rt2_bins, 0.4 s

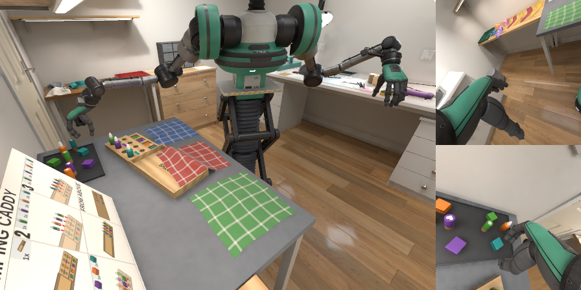R 75 -762 107, -1 1 -100, -6 -100 -1, 44, tips 15 17 125, 24 76 126, 6 76 126, -10 40 66, -21 39 60. L 240 502 222, 0 0 -100, -94 34 0, 96, tips 15 12 123, 21 -106 124, 4 -106 125, -13 -107 122, -28 -104 102. Base. Camera 940 -320 512, -84 14 -52, 18 98 -2

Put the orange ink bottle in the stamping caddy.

0 127 69 127 128 128 128 137 128 128 128 128 128 128 128 128 128 128 128 128 128 128 128 128 128 128 128 128 128 0 128 128 128 128 128 128 128 128 128 128 128 128 128 128 128 128 128 128
